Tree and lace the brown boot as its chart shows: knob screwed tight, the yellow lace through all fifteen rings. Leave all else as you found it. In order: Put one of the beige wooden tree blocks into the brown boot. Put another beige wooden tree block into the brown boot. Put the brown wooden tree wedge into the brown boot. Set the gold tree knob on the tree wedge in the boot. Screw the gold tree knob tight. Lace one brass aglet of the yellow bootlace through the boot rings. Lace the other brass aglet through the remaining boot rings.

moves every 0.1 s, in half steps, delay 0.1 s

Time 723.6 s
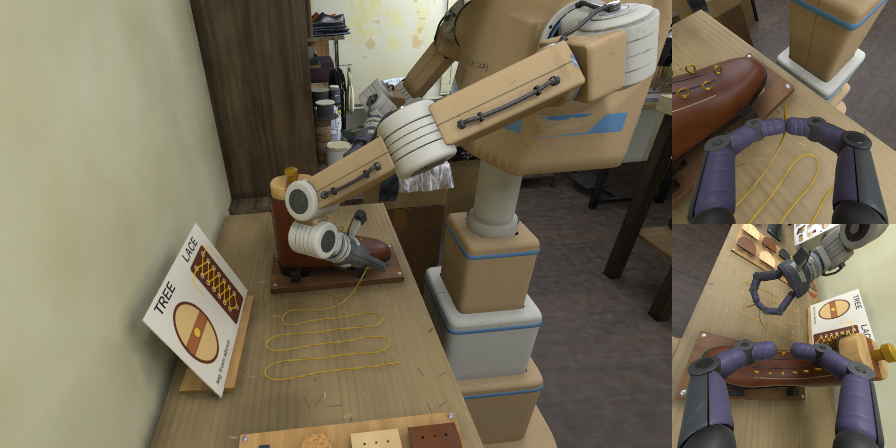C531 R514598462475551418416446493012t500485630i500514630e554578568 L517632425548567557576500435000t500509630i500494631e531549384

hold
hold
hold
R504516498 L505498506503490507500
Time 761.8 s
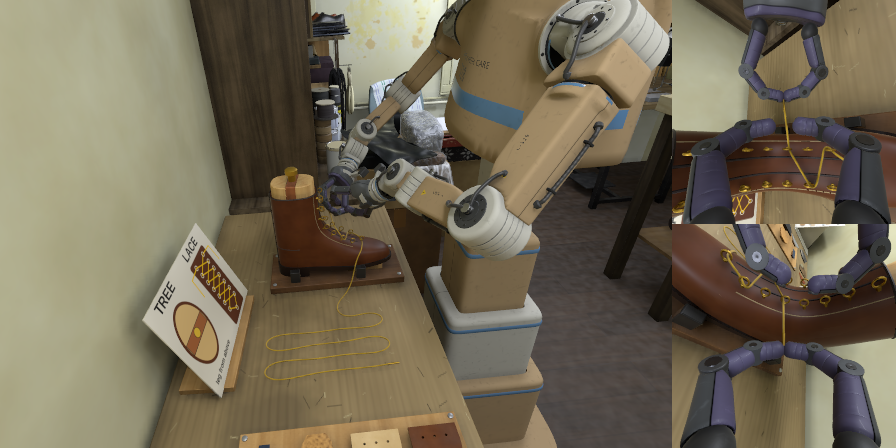C531 R492627479464539415446417485000t500492630i500507631e555574573 L500620471442554561573567510015t500517630i500484631e557578372

R526458539530522537500t500509494i500486491 L500484554540528506500
R531460539527518531500t500510493i500485489 L502484556540528506500
R530462541521514525500i500484489 L500484554537528507500
R519470536511508515500e520480527 L499488546531524505500
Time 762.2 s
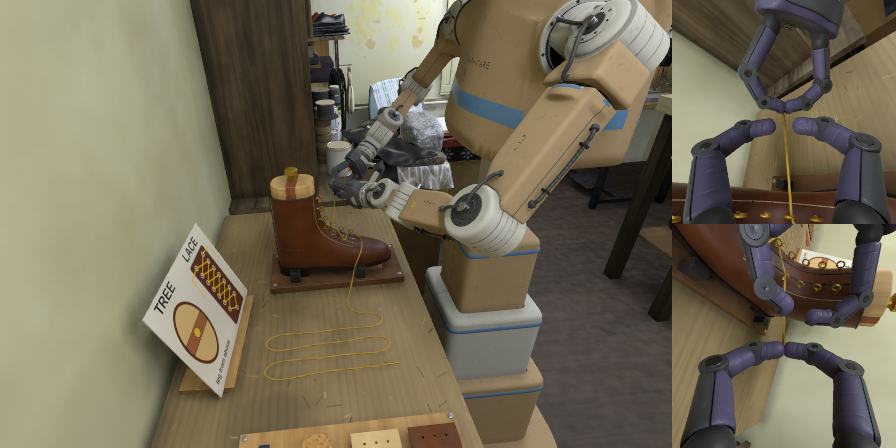C531 R496619489440544433466411471000t500493630i500507631e567572583 L500616484455529584573567515015t500517630i500484631e556579377

R509480531 L495492538524518505500
R503490517t500509494i500486491 L494498525513508502500
Rt500506496i500491494 L494502515506502502500
Rt500505496i500492495 L496502505
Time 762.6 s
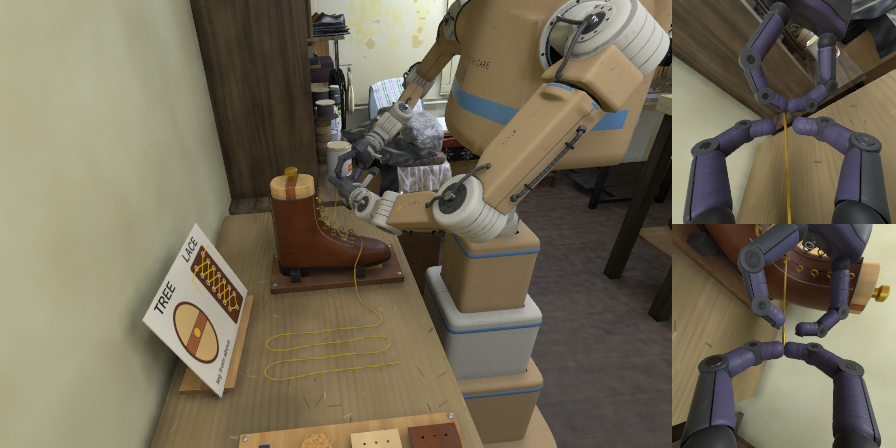C531 R499615496435544438471410468000t500493630i500507631e570568588 L499615493466513593573566517015t500517630i500484631e554580387

hold
hold
hold
hold
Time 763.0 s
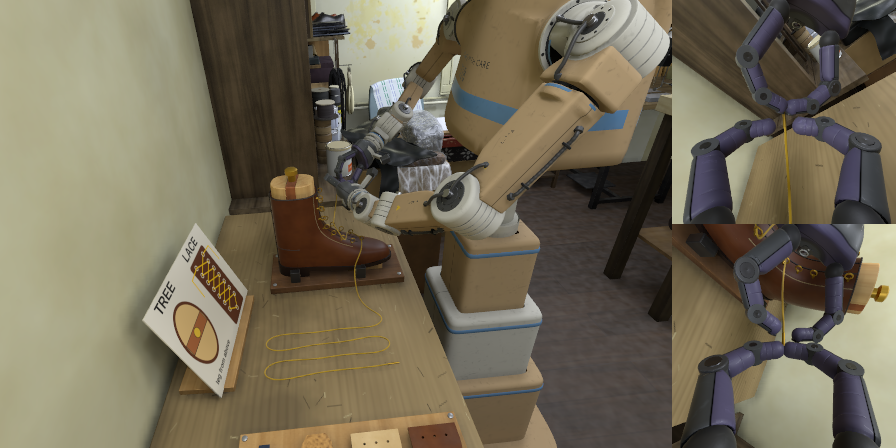C531 R499615496435543438471410468000t500492630i500507631e570568588 L498615494466512593573567518015t500517630i500484631e554580389

hold
hold
L502498497
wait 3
Lt500494500i500505500
hold
Li500505500
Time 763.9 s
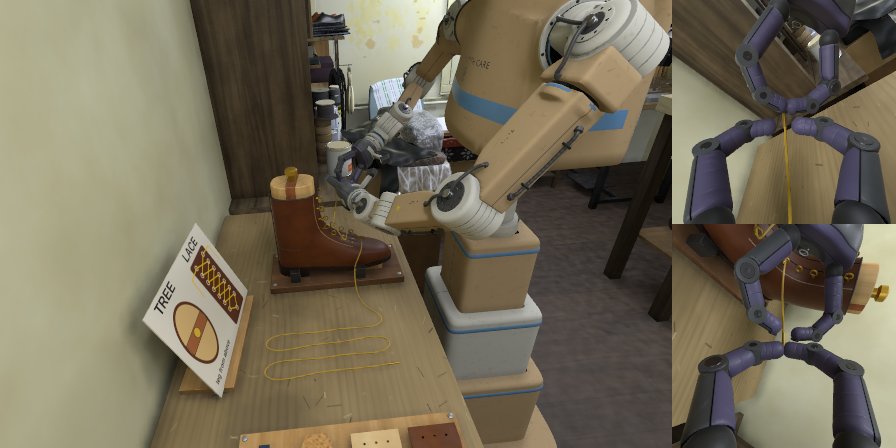C531 R499615496435543437471410468000t500492630i500507631e570568588 L498616494466512593573567518011t500514630i500486631e554580389

Lt500497500i500505500
Lt500497500i500505500
Lt500497500i500505500
Lt500496500i500505500
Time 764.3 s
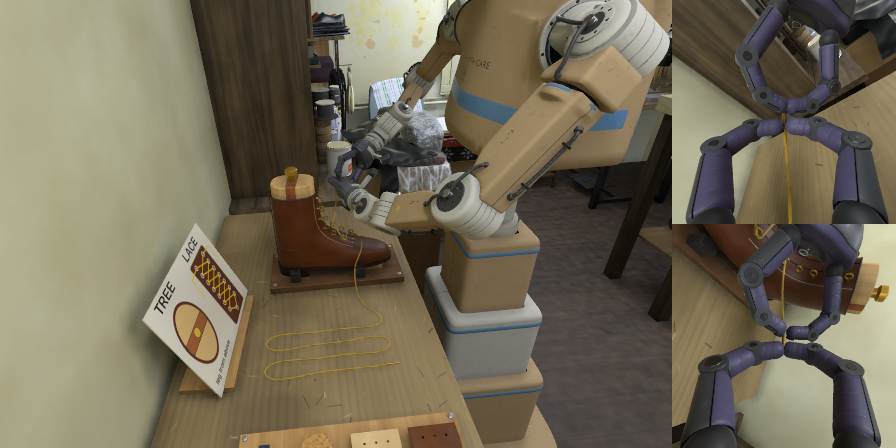C531 R499615496435543437471410468000t500492630i500507631e570568588 L498616494466512593573567518001t500509630i500492631e554580389

Lt500496500i500505500
Lt500499499i500503498
Lt500495496i500509494
Lt500492494i500514491
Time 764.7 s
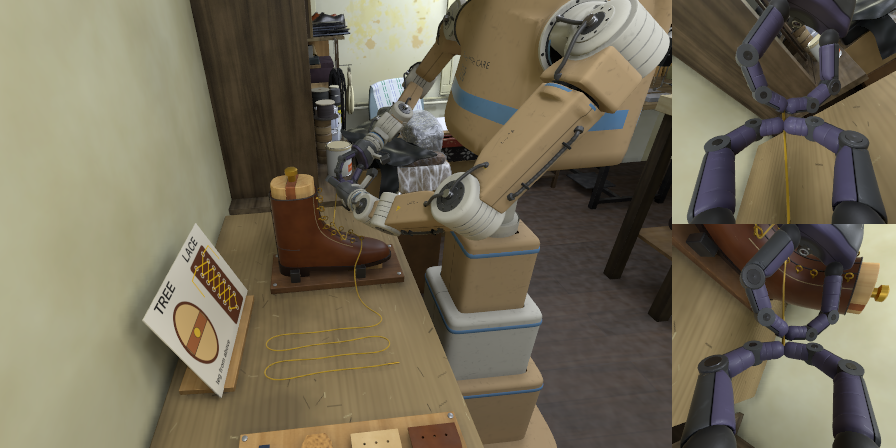C531 R499615496435543437471410468000t500492630i500507631e570568588 L498616494466512593573567518000t500508631i500493632e554580389

Lt500491494i500515490
Lt500494496i500511493
Lt500495497i500509495
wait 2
Rt500503499i500496498 Lt500494496i500510494
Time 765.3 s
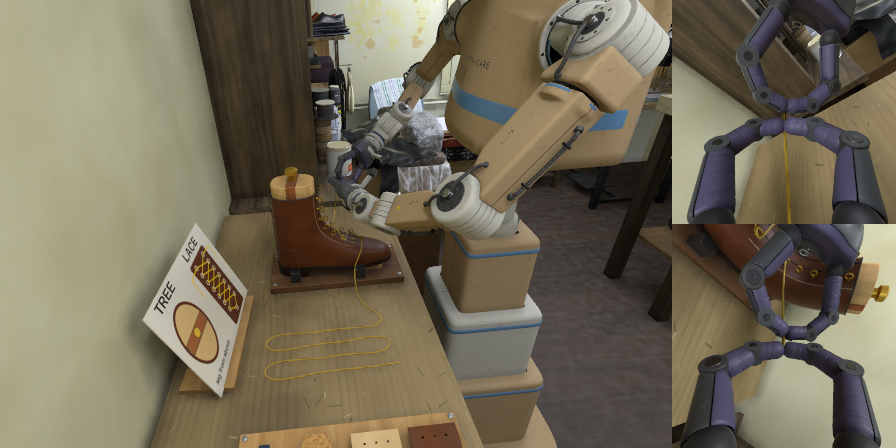C531 R499615496435543437471410468000t500492630i500506631e570568588 L498616494466512593573567518000t500508630i500493632e554580389

Rt500501500i500499500
Rt500498500i500502500
Rt500495500i500505500
Rt500492500i500508500
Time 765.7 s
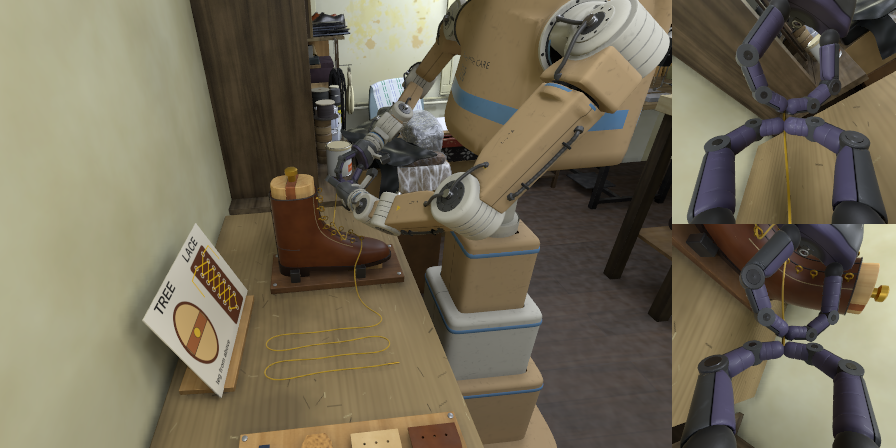C531 R499615496435543437471410468000t500492631i500507631e570568588 L498616494466512593573566518000t500508630i500493632e554580389

Rt500493500
Rt500497500
Ri500501499
R504494508
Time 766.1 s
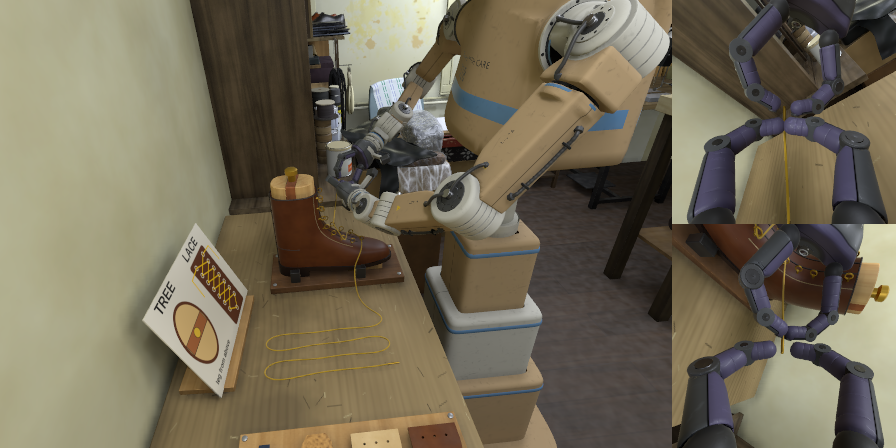C531 R499615496435543437471410468013t500484631i500514631e570568588 L498616494466512593573567518000t500508630i500493632e554580389

R506488522
R507488532 L503488502504500501500
R507500532 L504474508513500499500
R509512526498500496500 L507454515524498498500
